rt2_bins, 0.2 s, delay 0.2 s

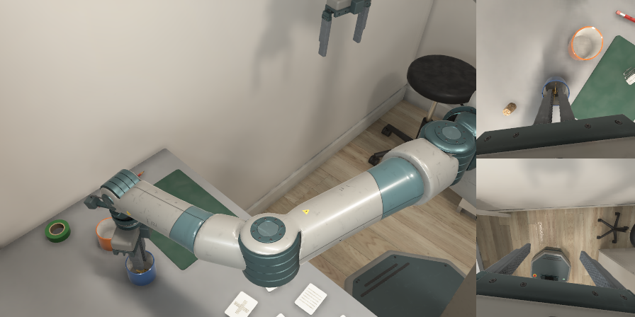R 602 17 1035, 0 0 -100, 0 -100 0, 128. L 384 813 820, 0 0 -100, 74 -67 0, 14. Camera -267 983 1825, 58 -40 -71, -56 -83 2

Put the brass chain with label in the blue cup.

0 128 128 128 128 128 128 0 128 128 134 128 128 128 227
